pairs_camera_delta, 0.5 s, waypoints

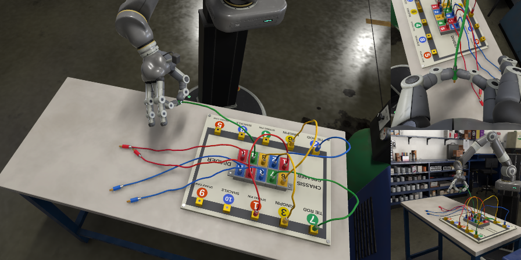R -55 -87 942, 45 81 38, -60 59 -54, 4, tips 0 -16 158, 30 102 173, 0 11 160, -30 104 172. Base. Camera 919, 0 -56 -83

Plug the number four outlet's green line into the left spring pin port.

position x=+121 y=+4 z=+13 rotation rx=-20.4 ry=+18.5 rz=-10.1 grip=-4 thumb thumb_x=+0 thumb_y=+16 thumb_z=-10 index index_x=+0 index_y=-6 index_z=+2 middle middle_x=+0 middle_y=-26 middle_z=-18 ring ring_x=+0 ring_y=-6 ring_z=+3
